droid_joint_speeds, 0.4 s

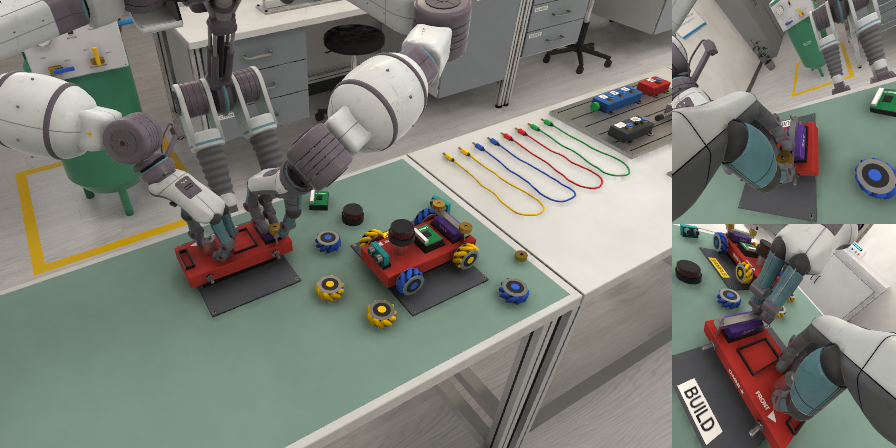R joints 85 79 -79 129 54 -46 32, 564 -282 75, -1 0 -100, 87 48 -1, 28, tips 22 34 152, 33 83 153, 9 83 154. L joints 110 11 -98 79 127 -80 -94, 611 -158 106, -4 -3 -100, 91 42 -5, 17, tips 20 -40 152, 33 -76 154, 8 -77 154. Torso joints 452. Base. Camera 1369 -455 780, -67 38 -64, 50 86 -1

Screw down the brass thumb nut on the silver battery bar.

[0.01, 0.00, 0.00, 0.00, 0.00, -0.01, 0.00, 0.72, 0.000, 0.000, 0.000, 0.000, 0.000, 0.000, 0.000, 0.000, 0.000, 0.06, -0.41, -0.10, -0.31, -0.27, -0.90, -1.33, 0.99, 0.000, 0.000, 0.000, 0.000, 0.000, 0.000, 0.000, 0.000, 0.000, -0.003, 0.000, 0.000, 0.000]
